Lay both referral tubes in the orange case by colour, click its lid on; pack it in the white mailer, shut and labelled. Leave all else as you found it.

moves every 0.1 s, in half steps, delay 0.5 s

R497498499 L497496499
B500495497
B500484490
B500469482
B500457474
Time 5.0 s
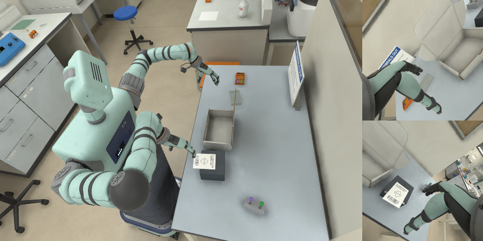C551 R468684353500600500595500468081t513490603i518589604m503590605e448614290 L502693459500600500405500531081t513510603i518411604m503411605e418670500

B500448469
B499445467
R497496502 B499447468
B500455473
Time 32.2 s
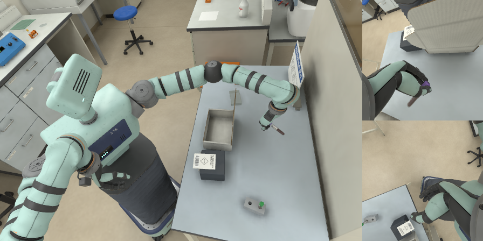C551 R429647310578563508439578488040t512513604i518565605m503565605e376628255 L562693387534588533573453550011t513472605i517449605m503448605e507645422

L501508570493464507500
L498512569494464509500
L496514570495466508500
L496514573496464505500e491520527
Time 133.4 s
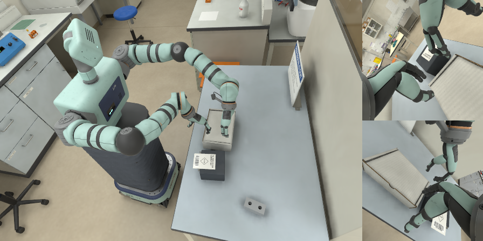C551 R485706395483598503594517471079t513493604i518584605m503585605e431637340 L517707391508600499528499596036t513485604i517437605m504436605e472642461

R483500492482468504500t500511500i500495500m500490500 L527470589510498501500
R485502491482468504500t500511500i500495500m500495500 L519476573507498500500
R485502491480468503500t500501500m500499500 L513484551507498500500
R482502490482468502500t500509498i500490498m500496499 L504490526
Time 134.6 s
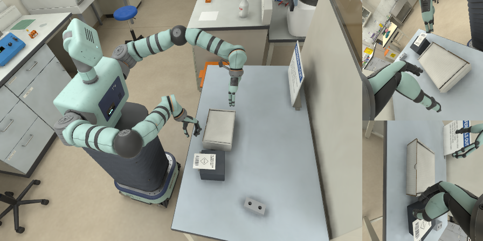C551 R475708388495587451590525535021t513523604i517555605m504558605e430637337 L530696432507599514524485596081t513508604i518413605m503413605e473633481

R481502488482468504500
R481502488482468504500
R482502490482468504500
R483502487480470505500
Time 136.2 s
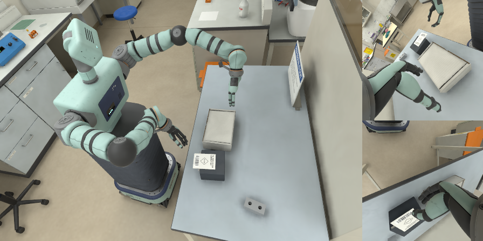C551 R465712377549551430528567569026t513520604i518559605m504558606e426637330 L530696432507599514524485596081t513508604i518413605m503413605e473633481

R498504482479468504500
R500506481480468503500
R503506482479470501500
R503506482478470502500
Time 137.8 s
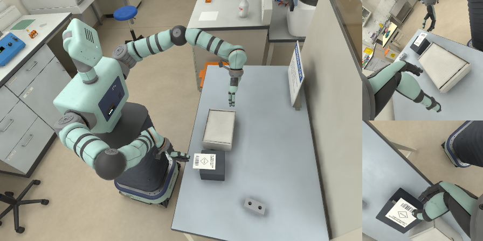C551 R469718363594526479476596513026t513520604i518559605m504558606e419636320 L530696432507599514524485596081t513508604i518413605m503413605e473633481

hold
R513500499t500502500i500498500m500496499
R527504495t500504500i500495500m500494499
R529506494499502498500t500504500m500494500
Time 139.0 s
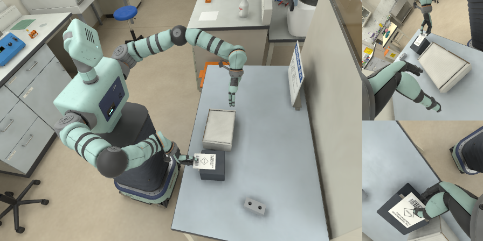C551 R478721360596526486474597503014t513525604i518552605m504551605e420636322 L530696432507599514524485596081t513508604i518413605m503413605e473633481

Rt499504500
Rt500504500
Rt500502499i500497499m500498499
Rt501506498i500495498m500497498
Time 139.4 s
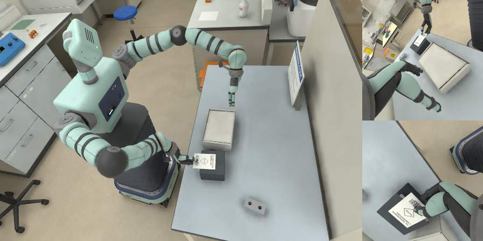C551 R477721360596526486475597503003t513530604i518546606m504544605e420636322 L530696432507599514524485596081t513508604i518413605m503413605e473633481

Rt501510496i499493497m500495497
Rm500496498
Rt501510496i499493497
hold
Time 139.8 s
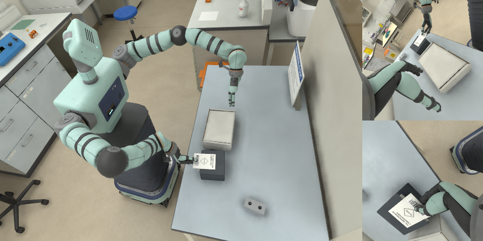C551 R477721360596526486475597503000t513532605i518543606m504543606e420636322 L530696432507599514524485596081t513508604i518413605m503413605e473633481

R498494501502500503500
R498492501503500508500
R498490501500500512500
R500490500501500513500
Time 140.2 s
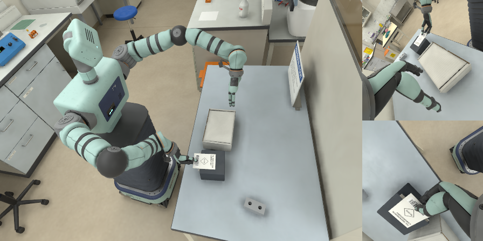C551 R478721360596526486475597503000t513533604i517542605m503542605e420636322 L530696432507599514524485596081t513508604i518413605m503413605e473633481

R500490500502500515500
R500490500502500515500
R500490500502500515500
R500490500502500515500
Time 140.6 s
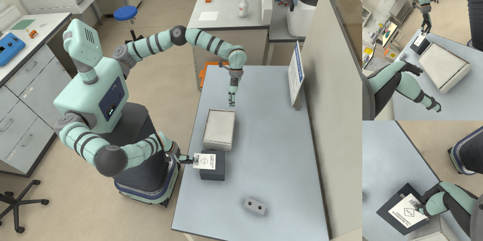C551 R478720360594530486471595504000t513533604i517541605m503542605e420634322 L530696432507599514524484596081t513508604i518413605m503413605e473633481

R500490500502500515500
R502488499501500513500
R504482500501500513500
R506476499502500515500
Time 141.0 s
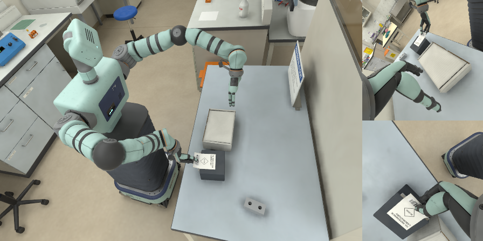C551 R478719360590541487460591506000t513533604i517541605m503542605e420629325 L530696432507599514524485596081t513508604i518413605m503413605e473633481

R508474497502500515500e498490504
R511474498502500515500e498500497
R511470498501500513500
R511466498502500511500
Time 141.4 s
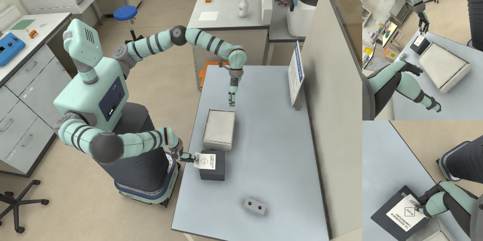C551 R479718360585551487450586507000t513532604i517541605m503542605e420624328 L530696432507599514524485596081t513508604i518413605m503413605e473633481

R512458500503500508500
R515450502
R526448519498498501500
R537450541498498501500
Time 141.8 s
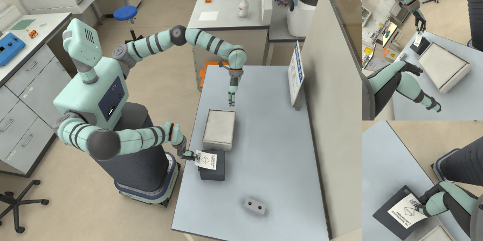C551 R481712360579561488440580509000t513533604i517541605m503542605e419621328 L530696432507599514524485596081t513508604i518413605m503413605e473633481

R545454566499498503500e535496561
R550460582499498503500e543502577
R547472591498500501500t500510497m501496498
R543486596500502500500
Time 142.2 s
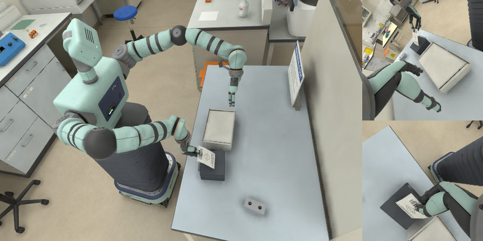C551 R484703360576565489436576509000t513533604i517541605m503542605e418618328 L530696432507599514524485596081t513508604i518413605m503413605e473633481

R539500598502504499500
R532514598501508497500e533538595
R525528593500510496500e525542597
R520536586501512494500e523560582
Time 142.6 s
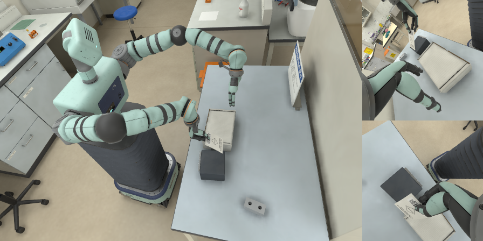C551 R496694378574566489434575508000t513533604i517541605m503542605e427617345 L530696432507599514524485596081t513508604i518413605m503413605e473633481

R512534565501512494500e515558559
R505526542501508494500e507542538
R500514519
hold
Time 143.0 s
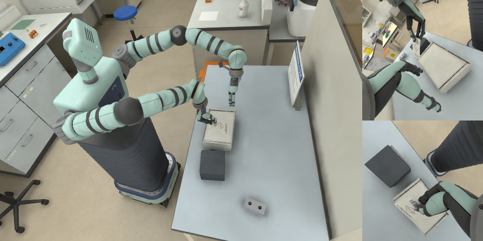C551 R504696397573567486434575511000t513533604i517541605m504541605e433623360 L530696432507599514524485596081t513508604i518413605m503413605e473633481

hold
hold
hold
hold
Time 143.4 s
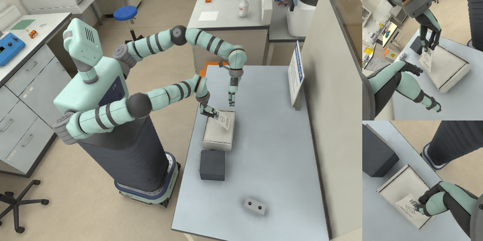C551 R507703410574565481437576516000t513533604i517541605m504541605e436633374 L530696432507599514524485596081t513508604i518413605m503413605e473633481

hold
hold
hold
R492512495 L488514481506500501500
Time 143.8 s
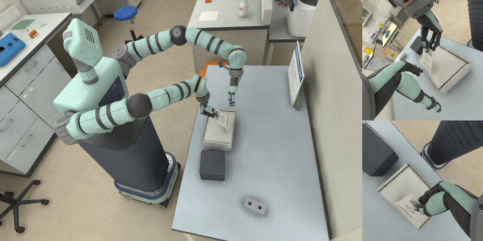C551 R507704410574564481438577516000t513533604i517541605m504541605e436634375 L530696432507599514524485596081t513508604i518413605m503413605e473633481

R488530496499498498500 L481534462511498503500
R486536497 L475552448513498502500
R485536498 L468562445512500500500
R484534501 L465552456507500500500
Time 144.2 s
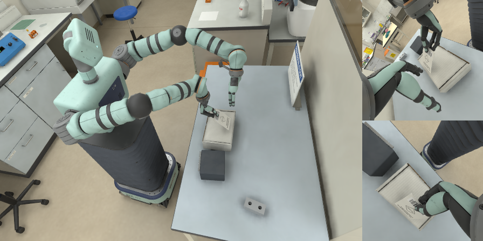C551 R507704410574564481438577516000t513533604i517541605m504541605e436634375 L530696432507599514524485596081t513508604i518413605m503413605e473633481

R485528502 L469534470502500499500
R489514502 L482516485
hold
R496498498
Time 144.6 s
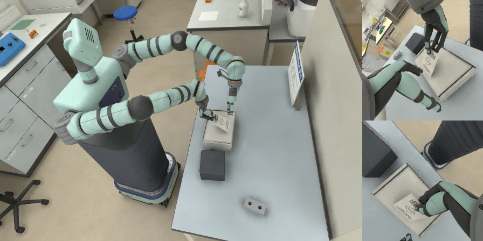C551 R505710410575564482438577515000t513533604i517541605m504541605e437636374 L527706423505597522524478594081t513508604i518413605m503413605e473636474

R496498498
Ri500495498
hold
R497496499 L494496499
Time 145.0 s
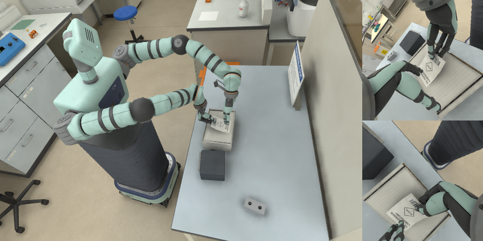C551 R503716410575564482438577515000t513533604i517541605m504541605e437638374 L522713418506597524524476594081t513508604i518413605m503413605e473639470

hold
hold
hold
L496510500
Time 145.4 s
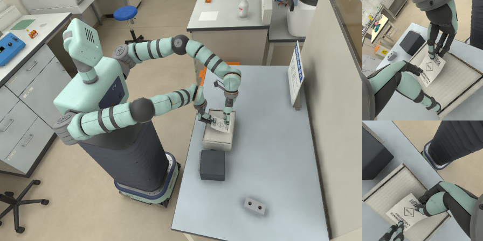C551 R503716410575564482438577515000t513533604i518541605m504542605e437638374 L522713418506597524524476594081t513508604i518413605m503413605e473639470

L496524500
L496522498
L496514498
L496506500
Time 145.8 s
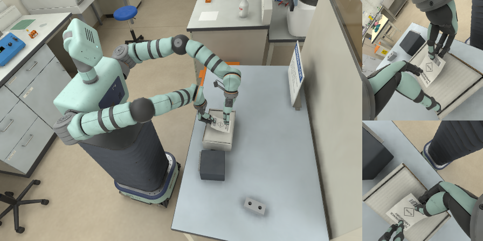C551 R503716410575564482438577515000t513533604i518541605m504542605e437638374 L522713418506597524524476594081t513508604i518413605m503413605e473639470

hold
Lm500499500
hold
Rt501508497i499496498m500497499
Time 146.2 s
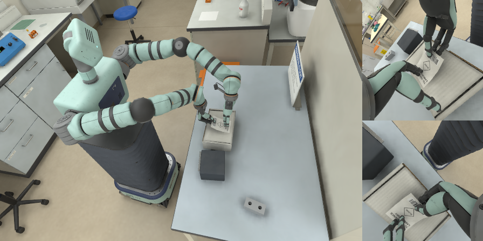C551 R503716410575564482438577515000t513533604i518541605m504542605e437639374 L522717418506597524524476594081t513508604i518413605m503413605e474641470

Rt500503499i500499499m500499499
Rt500499500i500501500m500501500
Rt500498500i500501500m500501500
Rt500498500i500502500m500502500 Lm500498501
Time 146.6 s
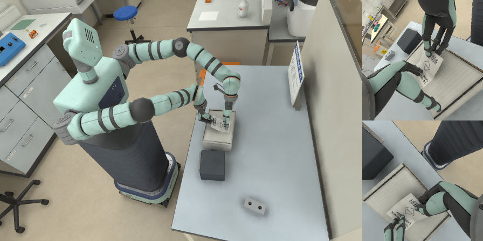C551 R503716410575564482438577515000t513533604i518541605m504542605e437639374 L522718418506597523524476594081t513508604i518413605m503413605e474642470

Rt500497500i500503500m500502500
Rt500494500i500508500m500507500
Rt500490501i501515500m500511500 Lm500498500
Rt500493500i500516499m500511499
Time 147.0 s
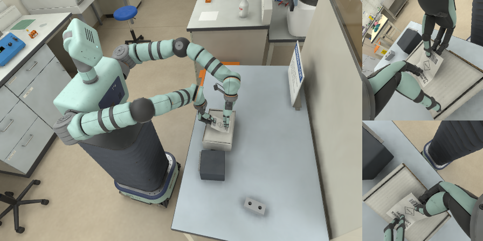C551 R503716410575564482438577515000t513532604i518542605m504543605e437639374 L522718418506597523524476594081t513508604i518413605m503413605e474642470

Ri499513499m499510499
Ri499504500m499507499
Ri499498501
Ri500496501 Lm499498500
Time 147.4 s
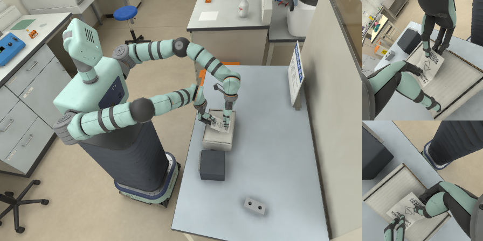C551 R503716410575564482438577515007t513528604i518547605m504548606e437639374 L522718418506597523524477594081t513508604i518413605m503413606e474642470

hold
Ri500498500m500498500
R496496498m500497500 Lm499498500
R494494499m500497500
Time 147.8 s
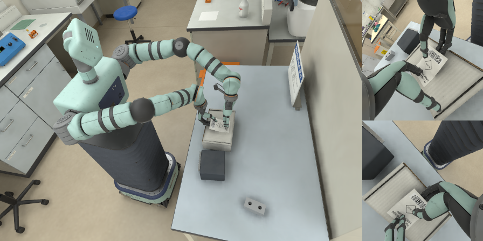C551 R504716410575564482438577515025t513522604i518561605m503559605e437639374 L522718418506597523524477594081t513508604i518413605m504413605e474642470

R485486502
R475478501
R476478484e493468481
R483482461e494472468
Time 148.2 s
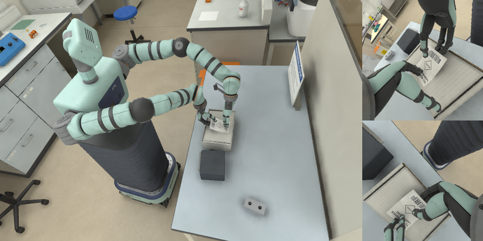C551 R503716410575564482438577515024t513522604i518557605m503560605e437639374 L522718418506597523524476594081t513508604i518413605m504413605e474642470

R493492436e497488450
R502504419e498498443
R504516427
R502524447
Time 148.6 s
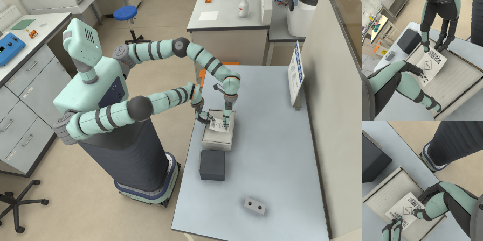C551 R499713410575564482438577515022t513522604i518557605m503557605e436633371 L522718418506597523524477594081t513508604i518413605m504413605e474642470

R500522474
R499520491
R497510499
R497502499m500500501
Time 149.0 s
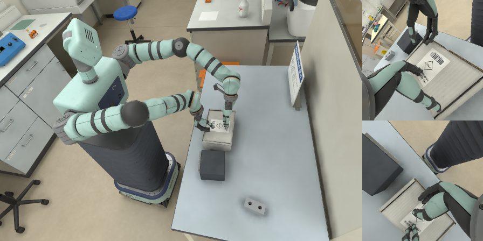C551 R499713396575564482438577515022t513522604i518557605m503557605e435630363 L522718418506597523524476594081t513508604i518413605m504413605e474642470

hold
Rm500503502
L494500501
Rm500504501 L472500508
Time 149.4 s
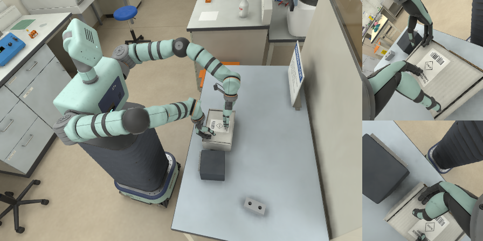C551 R499718391575564482438577515021t513522604i518557605m503555604e435633358 L522718418506597523524476594081t513508604i518413605m503413605e474642470

L446502512m500498500e496460528
L432502516m501498500e495458534
Rm500505501 L432502519e494464532
L432502519503502501500m502499500
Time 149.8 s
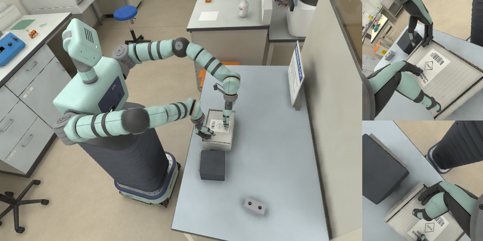C551 R499718391575564482438577515021t513522604i518557605m503555605e436633358 L522718418506597523524476594081t513508604i518413605m503413605e474642470

L436502511m502500500
L454500486m502501500
Rm501506502 L479500462
L515498460
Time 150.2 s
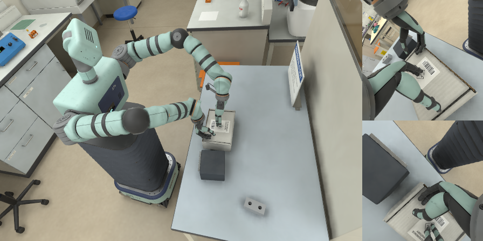C551 R499718391575564482438577515021t513522604i518557605m503555605e436633358 L511718420506597523523476594081t513508604i518413605m502411605e473634476

L547498473m501499501
L559498482
Rm500506501 L563498484
L565498483m499500500
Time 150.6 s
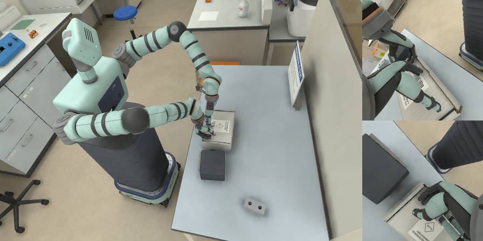C551 R499718391575564482438577515021t513522604i518557605m503555605e436633358 L500719420507597523524476594081t513508604i518413605m504412605e471628480

L562500490m498500500
L543500516
L523500545m497499500
Rm500507501 L515500559
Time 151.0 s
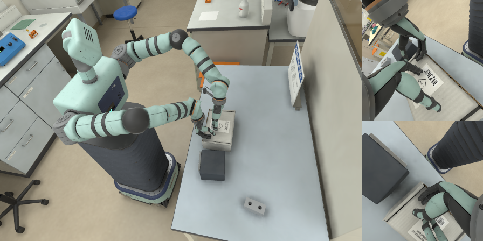C551 R499718391575564482438577515022t513522604i518557605m504556605e436633358 L510718414506597523525476594081t513508604i518413605m506413605e473633473

Rm500507502 L509500560m498503501
L481500545m499504501
L450502526
L436502518m501504501
